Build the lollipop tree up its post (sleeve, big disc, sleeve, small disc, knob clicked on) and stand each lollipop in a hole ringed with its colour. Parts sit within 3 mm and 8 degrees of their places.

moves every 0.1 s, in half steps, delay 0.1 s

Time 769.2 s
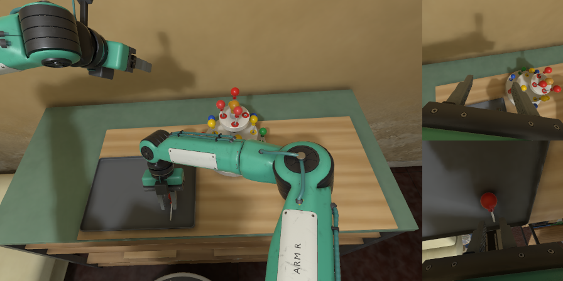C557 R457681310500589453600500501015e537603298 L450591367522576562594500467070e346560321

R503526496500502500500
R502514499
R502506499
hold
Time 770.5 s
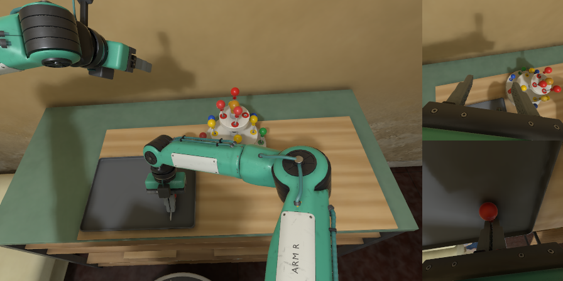C557 R457686310500589454600500500002e537606297 L450591367522576562594500467070e346561321

R503482496
R505454497503498501500
R520428498510496501500
R539414497522492502500
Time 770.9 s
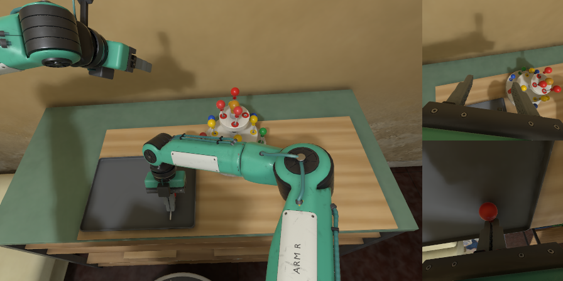C557 R458682310500589455600500501002e538604297 L450591367522576562594500467070e346561321

R549420498527488503500e559424479
R545446498524488503500
R530470497515492503500
R512488498507498501500
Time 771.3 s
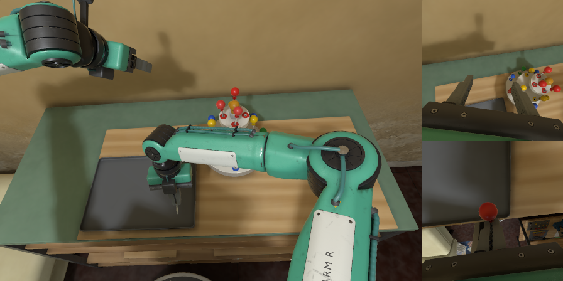C557 R466667309501595470600501508002e549590293 L450591366522576562594500467070e346561321

hold
hold
R502498499
hold
